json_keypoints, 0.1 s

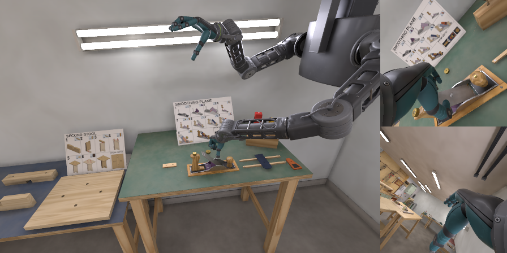R 720 127 651, 75 35 -57, 52 24 82, 96, tips 15 -12 123, 21 106 124, 4 106 125, -13 107 122. L 587 55 103, 22 4 -97, -1 100 4, 31, tips 15 -15 110, 15 -78 110, 6 -44 74, -10 -40 66. Base. Camera 776 790 680, -7 -88 -47, -99 11 -5
{"right": {"points": [630.5, 85.2, 719.4, 689.9, 112.7, 603.3, 749.9, 140.6, 698.6], "thumb": [15.0, -12.1, 123.1], "index": [21.1, 105.7, 124.2], "middle": [4.0, 106.4, 125.3], "ring": [-12.5, 106.7, 121.6]}, "left": {"points": [560.3, 50.2, 220.1, 586.6, 80.1, 104.1, 587.0, 29.3, 102.3], "thumb": [15.1, -15.0, 109.7], "index": [15.5, -78.3, 110.2], "middle": [6.4, -43.5, 73.8], "ring": [-9.8, -40.5, 65.6]}, "base": [0.0, 0.0, 0.000]}

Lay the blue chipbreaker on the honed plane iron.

{"right": {"points": [630.5, 85.2, 719.4, 690.0, 112.7, 603.3, 750.0, 140.5, 698.6], "thumb": [14.9, -12.0, 123.1], "index": [21.1, 105.6, 124.2], "middle": [3.9, 106.3, 125.3], "ring": [-12.6, 106.7, 121.6]}, "left": {"points": [559.0, 49.6, 226.4, 584.9, 80.5, 110.3, 585.3, 27.5, 108.4], "thumb": [15.2, -13.2, 109.3], "index": [15.5, -79.5, 109.9], "middle": [6.4, -43.6, 73.9], "ring": [-9.8, -40.5, 65.5]}}
